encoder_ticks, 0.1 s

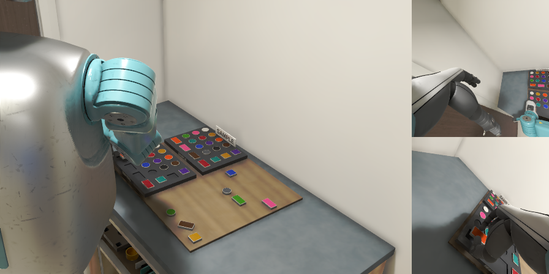R joints 42 -3 -55 59 -8 -93 95, 518 -85 36, -1 -5 -100, 66 -75 3, 9, tips 18 30 107, 18 62 108, 7 45 63. L joints 117 1 -59 70 66 -113 60, 473 -8 598, 0 0 -100, -100 0 0, 96, tips 15 12 123, 21 -106 124, 4 -106 125. Torso joints 436. Base. Camera -668 -440 830, 86 7 -51, 10 -99 3
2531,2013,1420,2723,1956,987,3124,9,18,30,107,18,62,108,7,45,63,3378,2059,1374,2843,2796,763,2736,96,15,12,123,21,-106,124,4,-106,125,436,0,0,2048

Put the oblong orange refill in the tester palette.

2541,1999,1408,2690,1962,989,3146,0,18,36,104,19,55,105,7,45,63,3378,2059,1375,2844,2797,763,2736,96,15,12,123,21,-106,124,4,-106,125,437,0,0,2048
